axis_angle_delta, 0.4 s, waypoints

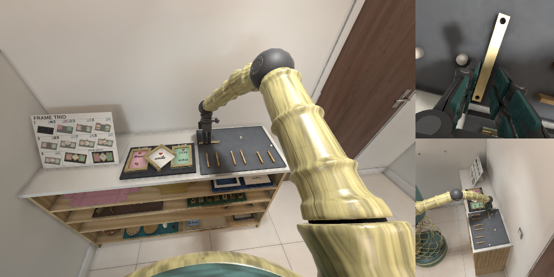R 914 -121 47, -1 0 -100, -100 3 1, 25. Base. Head -9 40. Camera 134 -13 721, 75 -11 -65, -15 -99 0

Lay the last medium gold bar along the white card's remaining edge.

position: 0.0 -0.1 -2.0; rotation: -0.40 -0.26 0.88 0.3
base: 0.0 0.0 0.1
head: 0.1 0.0
